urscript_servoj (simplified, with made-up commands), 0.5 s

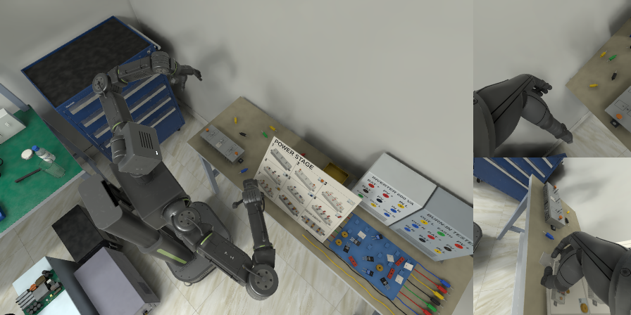R joints 79 80 -91 141 73 -46 -2, 366 -185 86, 11 -6 -99, 44 90 0, 11, tips 14 22 91, 15 54 92, 6 37 55, -8 35 48, -18 35 44. L joints 144 78 -115 119 89 -81 40, 448 331 312, 0 0 -100, -100 0 0, 81, tips 13 10 103, 18 -89 104, 3 -90 105, -11 -90 102, -24 -88 86. Torso joints 679. Base. Camera 114 -525 1211, 25 40 -88, 78 -62 -7
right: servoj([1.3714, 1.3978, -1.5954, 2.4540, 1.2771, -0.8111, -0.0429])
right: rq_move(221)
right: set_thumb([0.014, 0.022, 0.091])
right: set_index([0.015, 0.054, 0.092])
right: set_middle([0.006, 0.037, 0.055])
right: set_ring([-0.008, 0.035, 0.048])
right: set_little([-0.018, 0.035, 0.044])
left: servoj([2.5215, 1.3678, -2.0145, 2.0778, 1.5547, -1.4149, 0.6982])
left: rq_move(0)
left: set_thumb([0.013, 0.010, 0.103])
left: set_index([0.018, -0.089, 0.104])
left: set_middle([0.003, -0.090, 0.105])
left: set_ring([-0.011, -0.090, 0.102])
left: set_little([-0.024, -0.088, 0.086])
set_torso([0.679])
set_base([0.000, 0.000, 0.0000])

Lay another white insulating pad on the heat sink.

right: servoj([1.3713, 1.3983, -1.5955, 2.4532, 1.2784, -0.8104, -0.0446])
right: rq_move(255)
right: set_thumb([0.014, 0.026, 0.090])
right: set_index([0.016, 0.050, 0.090])
right: set_ring([-0.009, 0.035, 0.049])
right: set_little([-0.017, 0.035, 0.044])
left: servoj([2.5212, 1.3667, -2.0145, 2.0778, 1.5547, -1.4147, 0.6990])
set_base([-0.005, 0.135, -0.0309])
